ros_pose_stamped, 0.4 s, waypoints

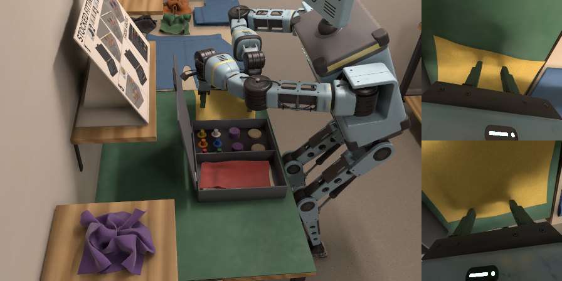R 350 -106 26, 1 0 -100, -7 -100 0, 75. L 544 -121 32, 4 0 -100, -7 -100 0, 42. Base. Camera 704 1320 1126, -10 -73 -67, -99 11 3
right_pose: {position: {x: 0.3502, y: -0.1063, z: 0.0258}, orientation: {x: -0.999, y: 0.037, z: -0.003, w: 0.000}}
right_gripper: {position: 0.0750}
left_pose: {position: {x: 0.5438, y: -0.1208, z: 0.0317}, orientation: {x: -0.999, y: 0.037, z: -0.019, w: 0.001}}
left_gripper: {position: 0.0416}
base: {forward: 0.0000, left: 0.0000, turn_left: 0.000}

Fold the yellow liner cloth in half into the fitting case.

right_pose: {position: {x: 0.3503, y: -0.1065, z: 0.0139}, orientation: {x: -0.999, y: 0.036, z: -0.003, w: 0.000}}
right_gripper: {position: 0.0650}
left_pose: {position: {x: 0.5436, y: -0.1208, z: 0.0156}, orientation: {x: -0.999, y: 0.037, z: -0.019, w: 0.001}}
